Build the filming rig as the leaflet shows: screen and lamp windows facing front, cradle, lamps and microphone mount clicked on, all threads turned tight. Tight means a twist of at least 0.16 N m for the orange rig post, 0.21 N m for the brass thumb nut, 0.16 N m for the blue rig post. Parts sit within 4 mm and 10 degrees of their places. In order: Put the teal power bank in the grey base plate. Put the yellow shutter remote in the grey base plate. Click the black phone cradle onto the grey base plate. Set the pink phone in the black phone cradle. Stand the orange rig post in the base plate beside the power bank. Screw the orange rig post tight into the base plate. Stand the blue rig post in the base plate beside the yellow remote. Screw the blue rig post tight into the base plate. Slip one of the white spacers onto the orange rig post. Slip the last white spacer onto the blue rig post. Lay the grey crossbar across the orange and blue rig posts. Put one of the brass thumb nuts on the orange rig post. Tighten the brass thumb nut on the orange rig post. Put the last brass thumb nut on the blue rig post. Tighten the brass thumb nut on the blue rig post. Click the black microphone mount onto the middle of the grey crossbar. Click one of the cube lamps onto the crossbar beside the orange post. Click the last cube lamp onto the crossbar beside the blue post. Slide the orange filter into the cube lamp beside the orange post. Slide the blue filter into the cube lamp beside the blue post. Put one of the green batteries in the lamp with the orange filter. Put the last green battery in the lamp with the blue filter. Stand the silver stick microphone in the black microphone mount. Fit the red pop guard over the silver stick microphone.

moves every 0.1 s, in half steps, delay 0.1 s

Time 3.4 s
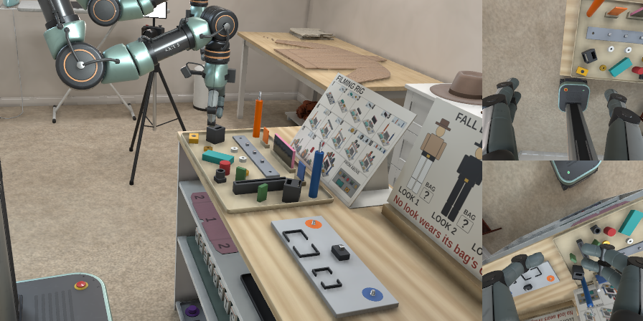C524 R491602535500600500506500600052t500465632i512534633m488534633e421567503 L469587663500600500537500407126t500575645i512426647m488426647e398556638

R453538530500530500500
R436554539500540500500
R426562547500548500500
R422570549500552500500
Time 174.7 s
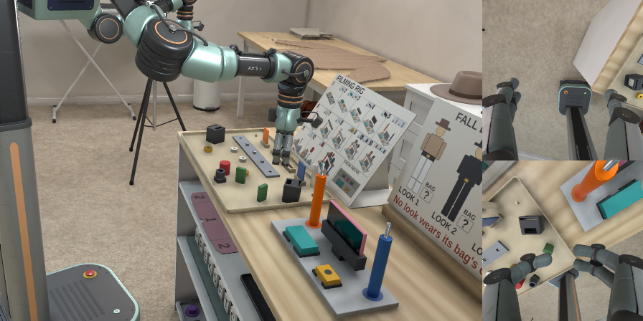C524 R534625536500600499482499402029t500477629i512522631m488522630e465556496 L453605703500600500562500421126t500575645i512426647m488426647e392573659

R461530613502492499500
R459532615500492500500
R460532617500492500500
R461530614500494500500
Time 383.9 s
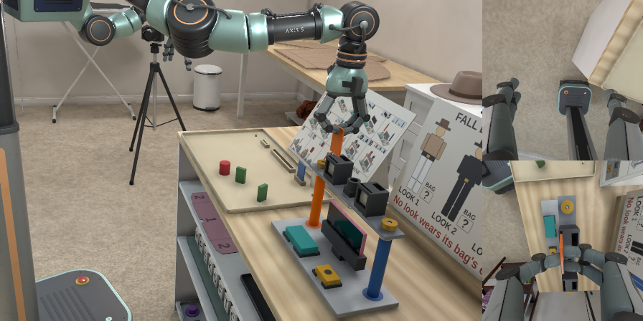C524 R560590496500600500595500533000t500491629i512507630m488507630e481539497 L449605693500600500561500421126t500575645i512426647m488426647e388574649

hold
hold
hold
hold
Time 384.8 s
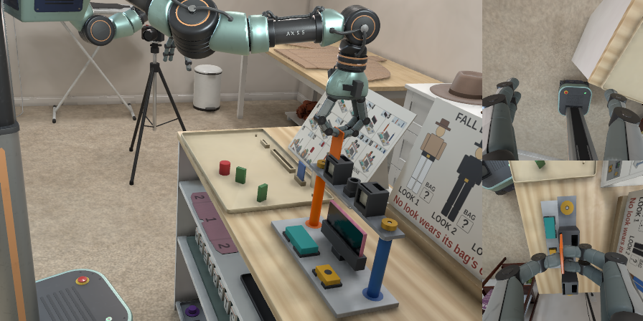C524 R560591496499600500595501533000t500491629i512507630m488507630e481539497 L449605693500600500562500421126t500575645i512426647m488426647e388574649

hold
hold
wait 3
R494498500501500498500
R493500498503502495500
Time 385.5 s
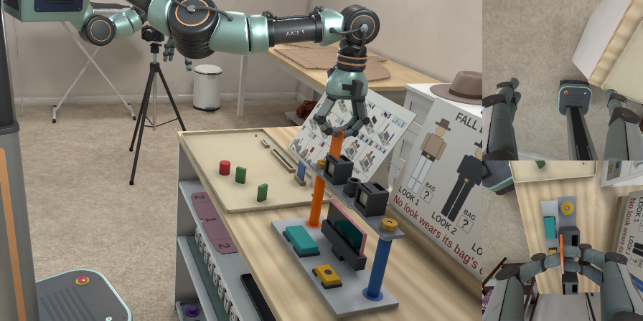C524 R560591496500600500595500533000t500491629i512507630m488507630e480539496 L449605693500600500562500421126t500575645i512426647m488426647e388574649

R493502496
R493502498
R496502501502500499500
R497506503
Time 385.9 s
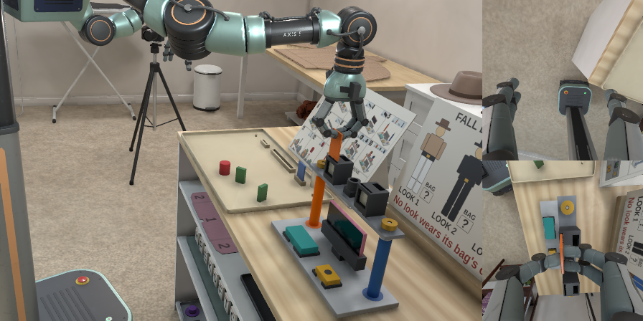C524 R560592496501600501595498532000t500491629i512507630m488507630e479540494 L449605693500600500562500421126t500575645i512426647m488426647e388574649

R496508501
R496508499
R494508500
R494508502
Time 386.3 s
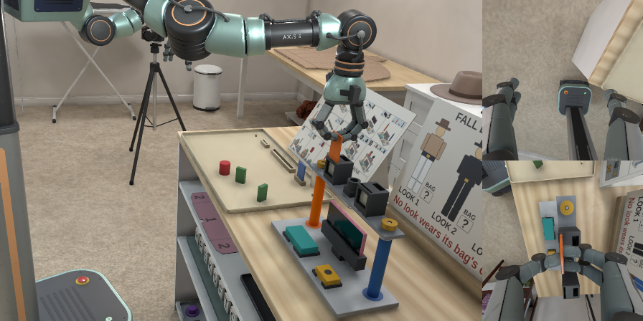C524 R560594496502600502595498532000t500491629i512507630m488507630e479540494 L449605693500600500562500421126t500575645i512426647m488426647e388574649

R496510501
R496512501
R496512501
R496512501
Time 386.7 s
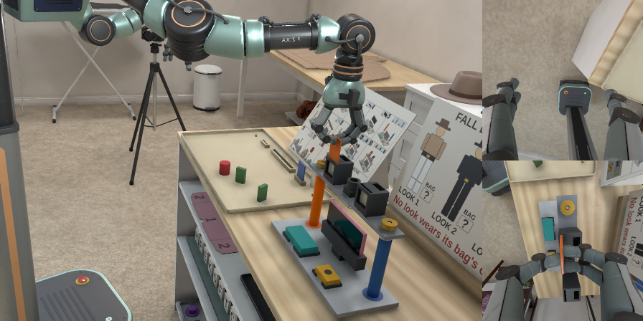C524 R560596496502600502595498532000t500491629i512507630m488507630e479541495 L449605693500600500562500421126t500575645i512426647m488426647e388574649

R496512501
R496512501
R494512502
R494512502
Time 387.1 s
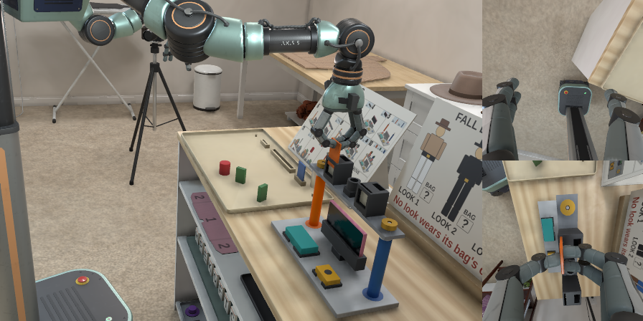C524 R560598496502600502595498532000t500491629i512507630m488507630e479542495 L449605693500600500561500421126t500575645i512426647m488426647e388574649

R496514501
R496514501
R496512501
R496512501
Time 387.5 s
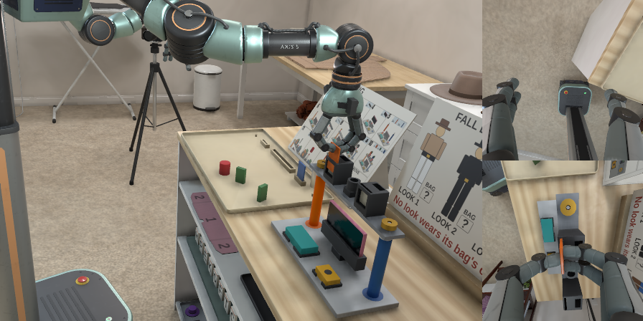C524 R560600496502600502595498532000t500491629i512507630m488507630e479542496 L449605693500600500561500421126t500575645i512426647m488426647e388574649

R494512502
R494512502
R496514501
R496514501
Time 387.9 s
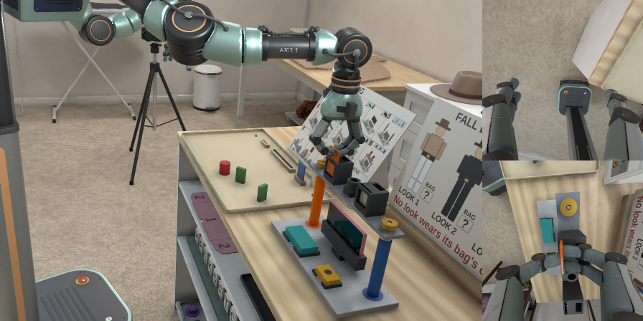C524 R560602496502600502595498532000t500491629i512507630m488507630e479543497 L449605693500600500562500421126t500575645i512426647m488426647e388574649

R494510502
hold
R496498501
hold
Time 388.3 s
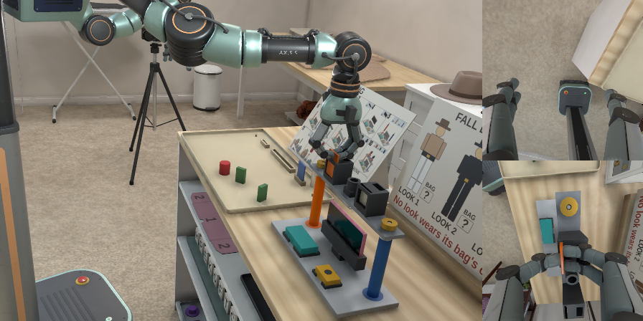C524 R560604496502600502595498532000t500491629i512507630m488507630e479543497 L449605693500600500561500421126t500575645i512426647m488426647e388574649

hold
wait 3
R494496502t500507496i500493495m500493496
Rt500503499i500497499m500497499
Rt500499500i500501500m500501500
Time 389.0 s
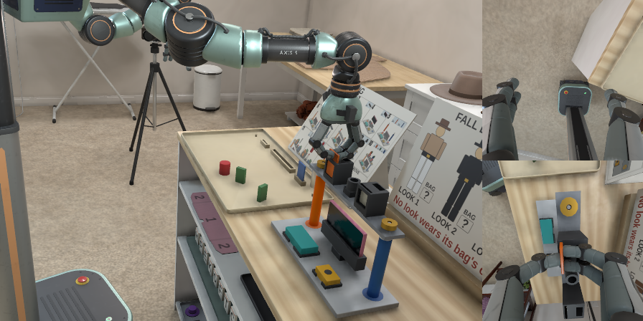C524 R560604496501600502595498532000t500491629i512507630m488507630e479543497 L449605693500600500562500421126t500575645i512426647m488426647e388574649

Rt500498500i500502500m500502500
Rt500497500i500503500m500503500
Rt500496500i500504500m500504500
R496496499t500496500m500504500
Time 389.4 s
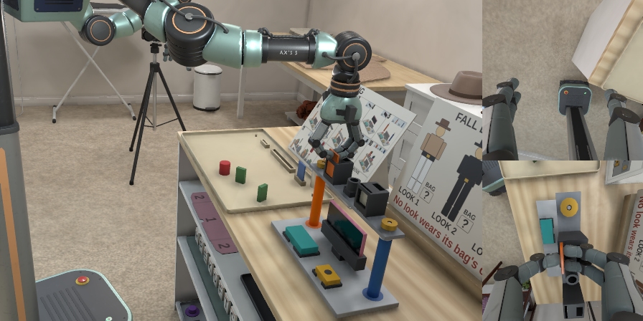C524 R560604496501600502595498532004t500488629i512509630m488509630e479544497 L449605693500600500562500421126t500575645i512426647m488426647e388574649

Rt500498500i500504500m500504500
hold
R496480499
R496460501498500501500
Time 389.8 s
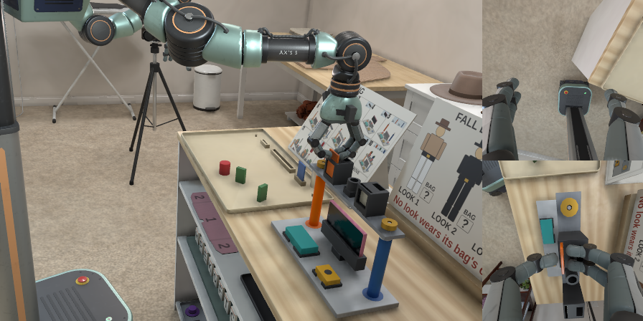C524 R560603496501600502595498532011t500485629i512513630m488513630e479543496 L449605693500600500562500421126t500575645i512426647m488426647e388574649

R491456521496500501500
R484466546t500499500i500501500m500501500
R476494571499500502500
R473524589
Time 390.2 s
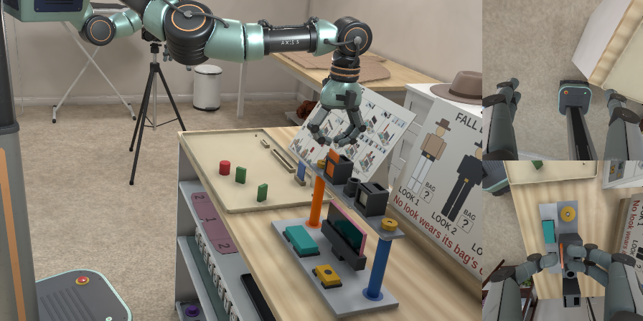C524 R558596502501600500595499532012t500485629i512514631m488514630e478544495 L449605693500600500561500421126t500575645i512426647m488426647e388574649

R470544602
R469548606
R467548607500498500500
R471546604
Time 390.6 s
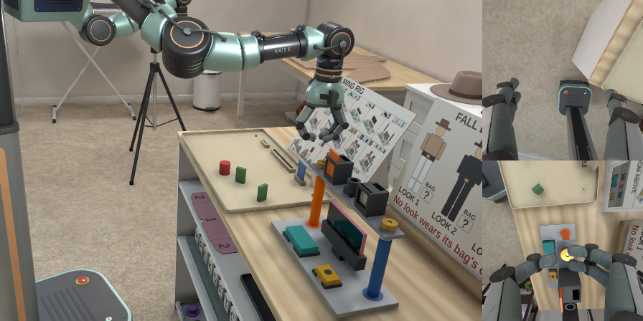C524 R552606524500600499595500532013t500484629i512515631m488515630e475555503 L449605693500600500562500421126t500575645i512426647m488426647e388574649

R471546604
R469546606t500499500i500501500m500501500
R469546604
R469548606502498499500
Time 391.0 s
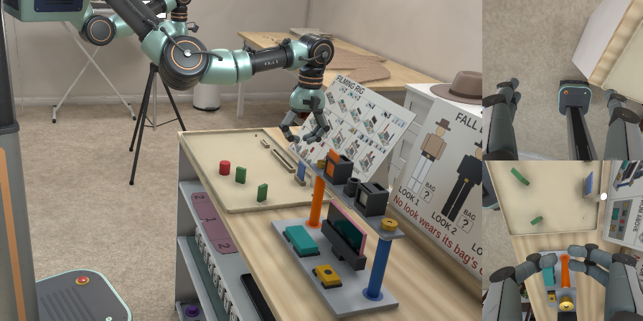C524 R547616546500600499595500533014t500484629i512515631m488515630e473565518 L449605693500600500561500421126t500575645i512426647m488426647e388574649

R469548606
R469548606
R470544600
R472542595
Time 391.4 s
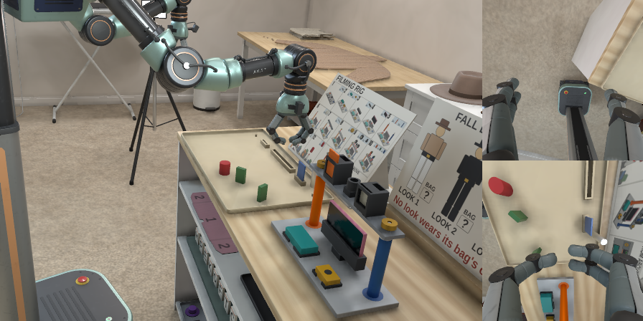C524 R541627569500600500594500533015t500484629i512516631m488515630e468571536 L449605693500600500561500421126t500575645i512426647m488426647e388574649

R479532572499498498500
R483522552
R490510524
R496500507
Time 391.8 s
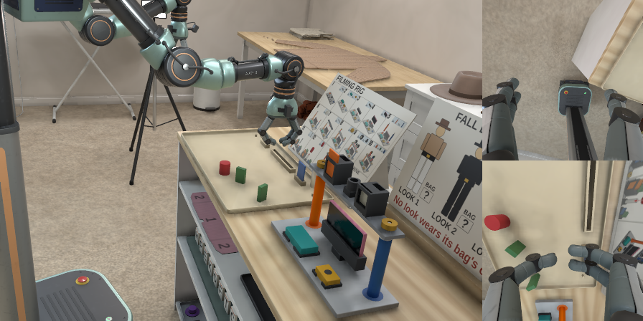C524 R537634584500600500594500534015t500484629i512516631m488516630e466572545 L449605694500600500561500421126t500575645i512426647m488426647e388574649

hold
hold
hold
hold
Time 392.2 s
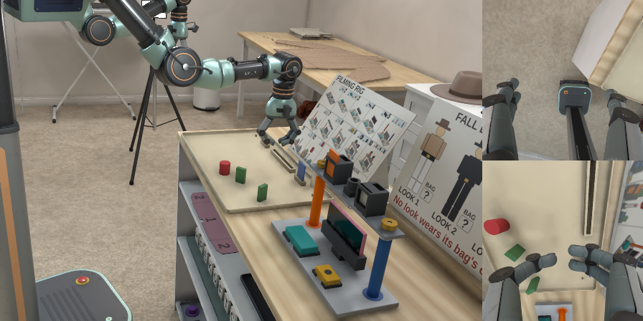C524 R537634584501600500594500534015t500484629i512516631m488516630e466572546 L449605693500600500562500421126t500575645i512426647m488426647e388574649

R498498499
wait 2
R498498499
B503493500
B510480500
B517467499
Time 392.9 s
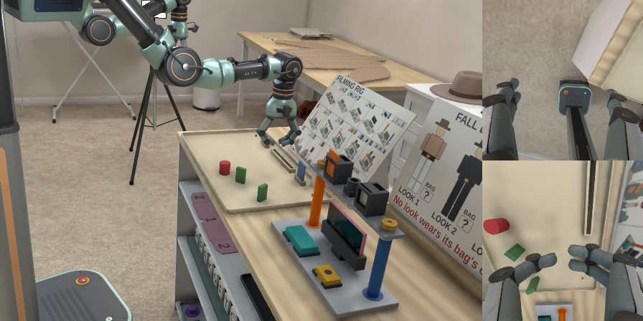C524 R538633583501600499594499534015t500484629i512516631m488515630e470572544 L450605693501600500561499421126t500575645i512426647m488426647e392574648

R510506493 B521461499
B520462499
B513474500
B505489500
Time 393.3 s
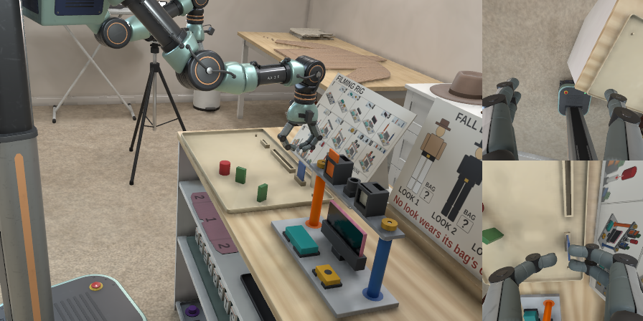C524 R557635575500600500594500534015t500484629i512516631m488516630e485572537 L469605684500600500561500421126t500575645i512426647m488426647e407573640

hold
hold
hold
hold
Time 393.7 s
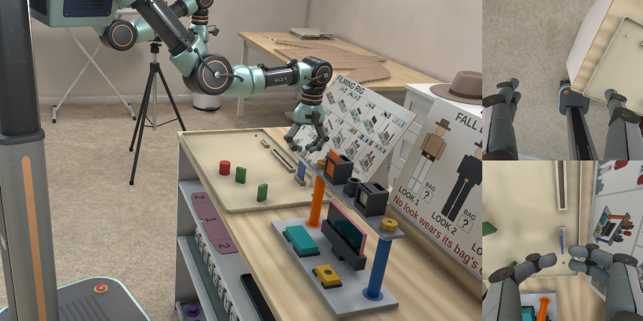C524 R554633575501600500594499534015t500484629i512516631m488516630e485572536 L466605685501600500561499421126t500575645i512426647m488426647e406574641

hold
hold
hold
hold
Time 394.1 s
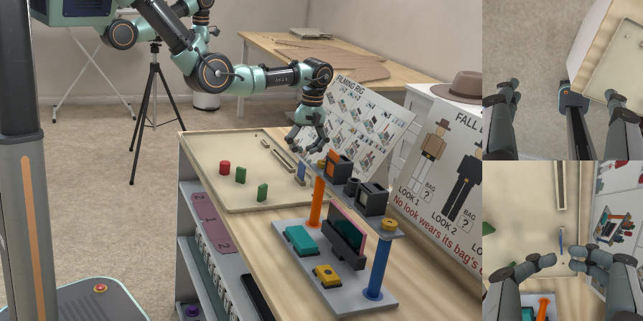C524 R557635574500600500594500534015t500484629i512516631m488516630e485572536 L469605684500600500561500421126t500575645i512426647m488426647e407574640

hold
R496504501
R497514503
R497516503
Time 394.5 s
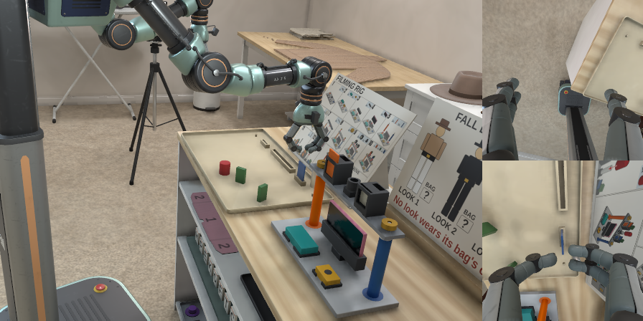C524 R555635575500600500594500534015t500484629i512516631m488516630e485572537 L468605684500600500561500421126t500575645i512426647m488426647e407574640

R496514501
R494512502
R492510502
R496504501
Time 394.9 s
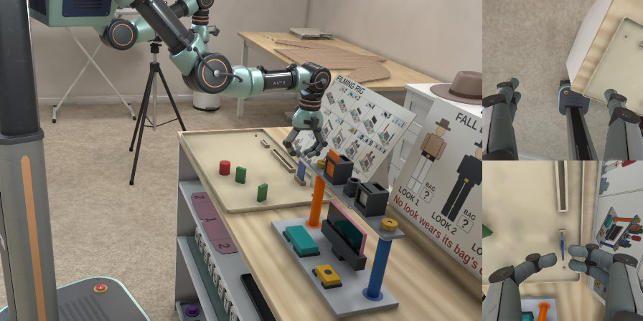C524 R555639575500600500594500534015t500484629i512516631m488516630e485572538 L468605684500600500561500421126t500575645i512426647m488426647e407574640

hold
R498498501
hold
hold
